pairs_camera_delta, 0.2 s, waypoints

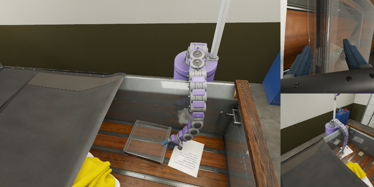R 208 417 1329, -67 56 48, -74 -47 -48, 65. Base. Camera 1309, -11 -70 -71

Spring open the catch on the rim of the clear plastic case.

position x=-11 y=-1 z=+5 rotation rx=-0.2 ry=+0.0 rz=+0.0 grip=-1 | base forward=+0 left=+0 turn_left=+0.0
